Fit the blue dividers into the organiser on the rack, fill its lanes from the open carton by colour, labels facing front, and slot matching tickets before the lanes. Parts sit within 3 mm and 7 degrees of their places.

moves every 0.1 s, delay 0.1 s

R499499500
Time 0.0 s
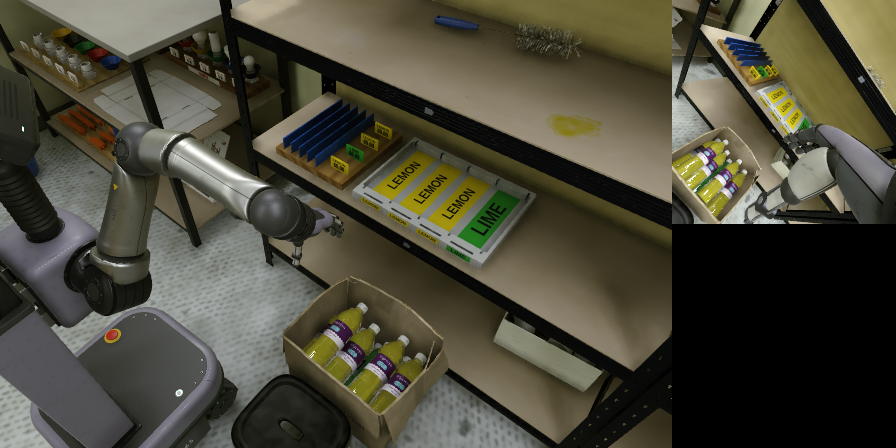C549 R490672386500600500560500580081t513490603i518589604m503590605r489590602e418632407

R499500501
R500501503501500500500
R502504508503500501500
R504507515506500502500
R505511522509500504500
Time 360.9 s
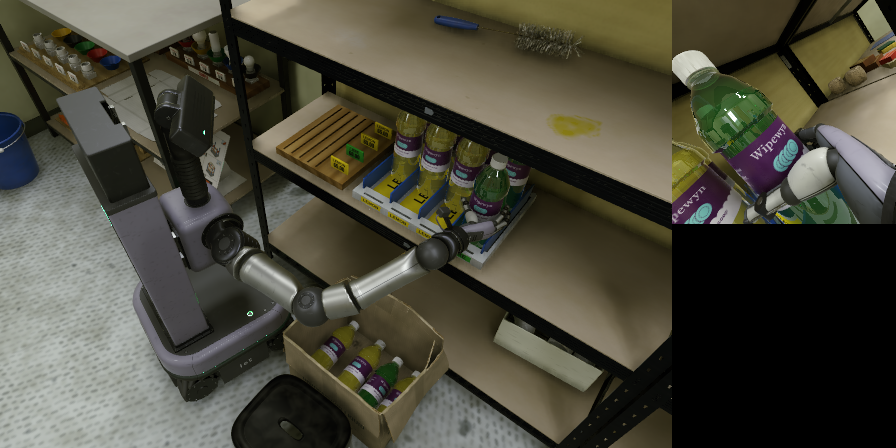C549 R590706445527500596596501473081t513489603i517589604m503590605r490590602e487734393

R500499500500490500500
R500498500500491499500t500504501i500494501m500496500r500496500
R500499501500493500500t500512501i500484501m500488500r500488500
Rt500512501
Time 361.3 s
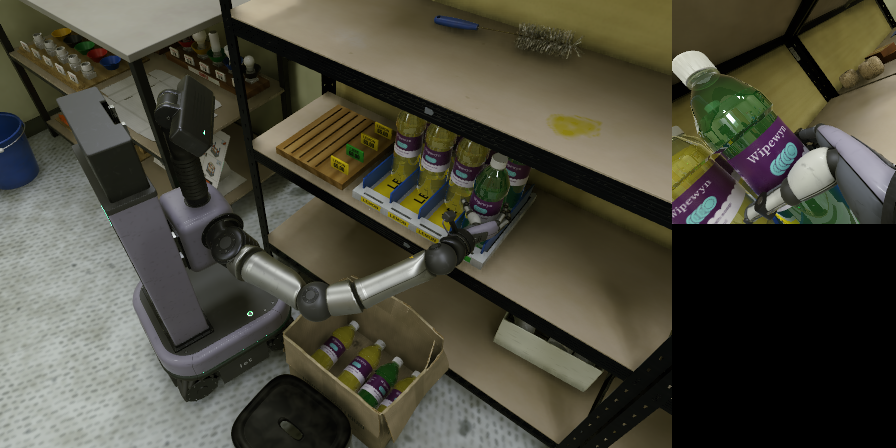C549 R589705445517500599599500483077t513494604i517582605m503585605r490585603e490733396

R499499502t500513500i501495500m500489500r500489500
Rt500505501i500499500m500501500r500495500
Rt500516501i500491501m500499500r500498500
Rt501528500i499483500m500496500r500497500
Rt501532498i500481500m500493500r500496500
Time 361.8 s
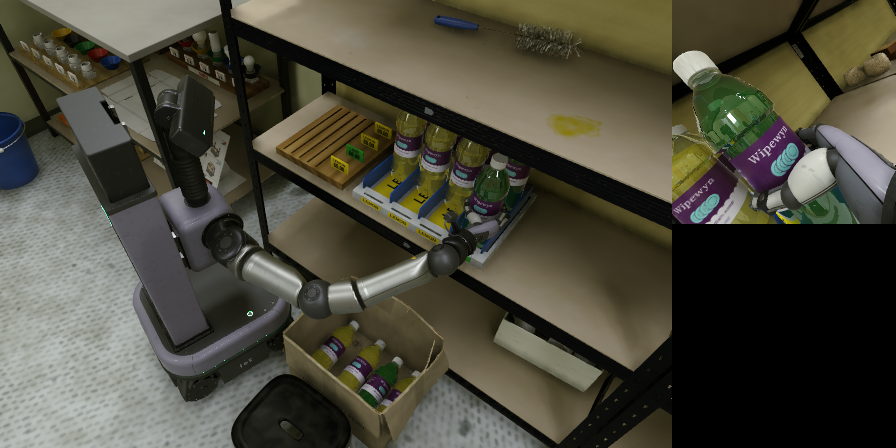C549 R589705445515500599599501485064t513501605i517576605m503578605r490578602e490733397

Rt501532496i500478498m500491499r500495500
Ri500478498r500494500
R500498500r500493500
R500492501
R501486503499501500500
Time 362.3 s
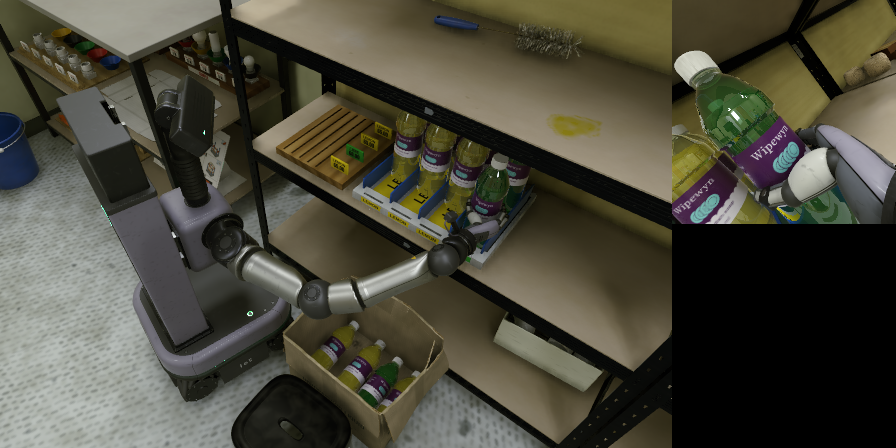C549 R589705445515500599599501485056t513506605i518574605m503575605r489576602e490733397

R507481512497502500500
R514478522496503500500
R521482531496504500500t506527497i500482499
R525488534498505500500
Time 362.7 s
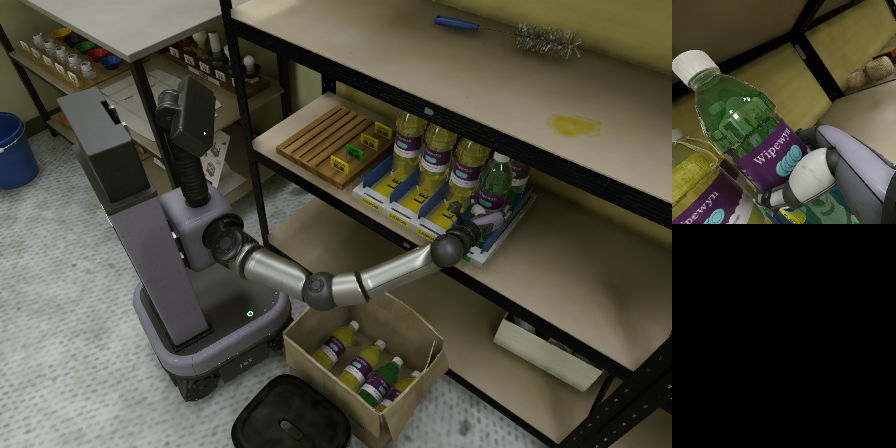C549 R594701450518503598598501482056t510506605i517573605m503575605r489576602e494728403

R524496530t506526497m500494500r501494500
R520502524500503499500
R513503515
Rt506527496
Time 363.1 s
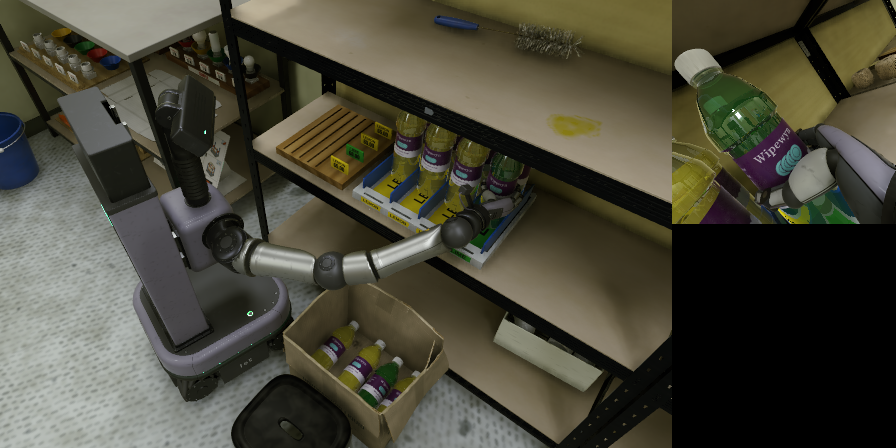C549 R601701458521504598598501479056t511505605i517573605m503575605r489576602e498726412

hold
hold
Rt505526497
Rt504523498i500485499m501496499
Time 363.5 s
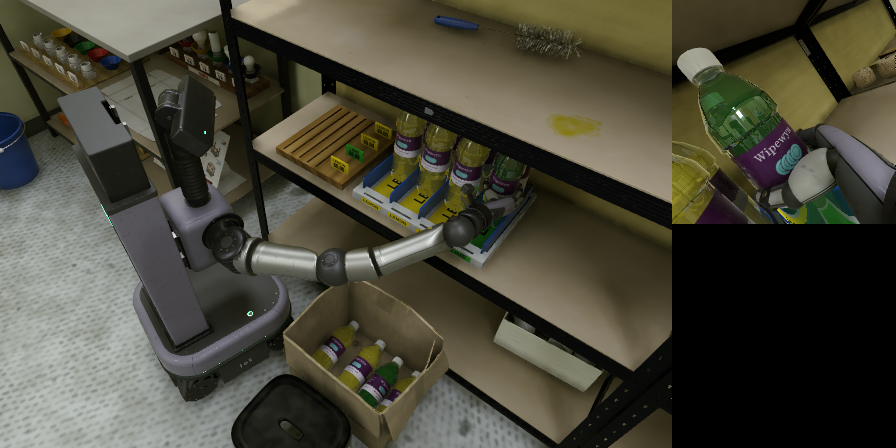C549 R602702459522504598598500478056t512506605i517573605m503575605r489576602e499726415

R498497500499500500500t504519499i500487500r501495500
Rt504517500i500489500m501498500r501496500
R498500503499501500500t504516500i501488500
R499503505500502500500t505523498i501484499m500496500r501495500
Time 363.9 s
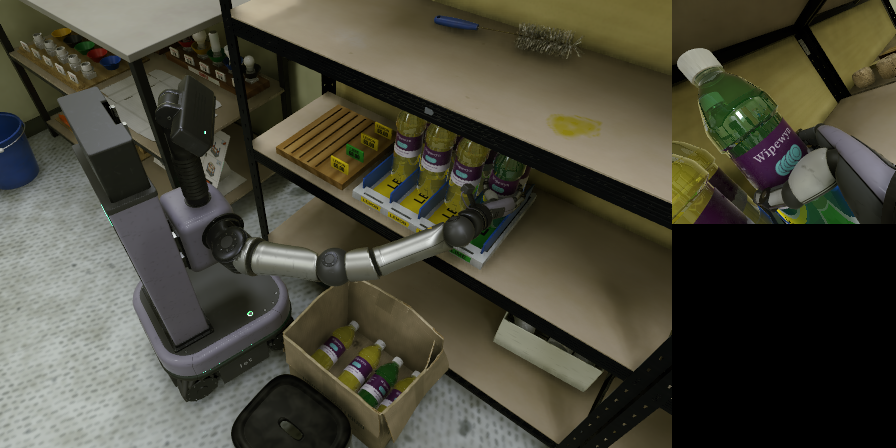C549 R602702459522504598598501478058t512504605i516574605m503575605r489576602e499726415

R499505505t505529496i501481498m500494499
R499507503t504522498i500486499m500496499r501496500
Rt501507500i500495500m500499500r500499500
Rt500498500i500501500m500501500r500501500
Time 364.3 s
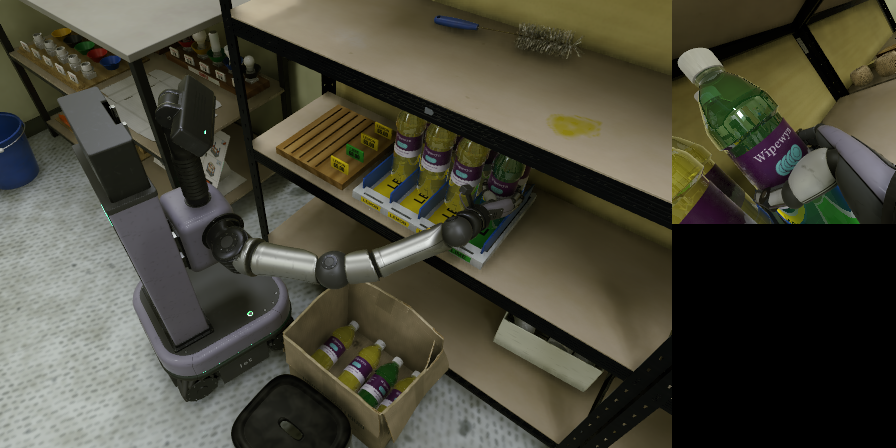C549 R602705461523504597597501477057t512504605i516574605m503575605r489576602e499727413

Rt500497500i500503500m500503500r500502500
R499498500t501497500i500503500m500504500r500503500
Rt501496500i500504500m500505500r500504500
Rt501490499i501508500m500509500r500509500
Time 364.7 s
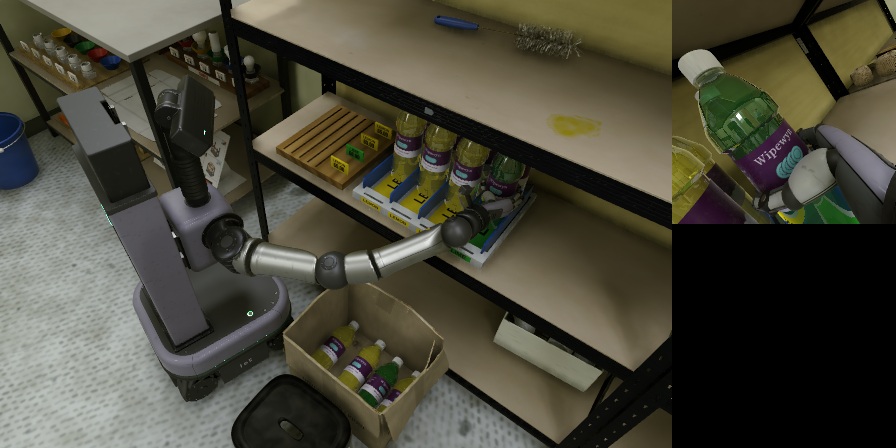C549 R602704461523504597597501477066t512500604i516578605m503579605r489579602e499727413

Rt501490499
Rt501495500i501505500m501505500r501505500
Ri501503500
hold
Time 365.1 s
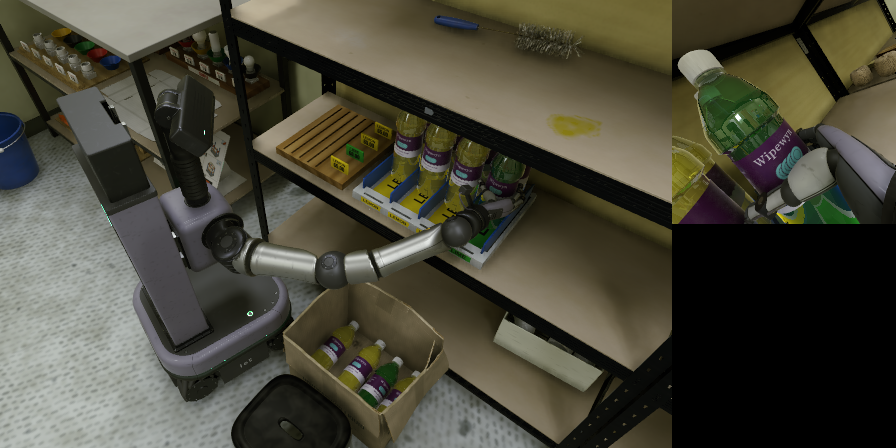C549 R602705461523504597597501477081t512491604i517585605m503586605r489587602e499727413

R499500499
R498499496
R497499489
R495498480
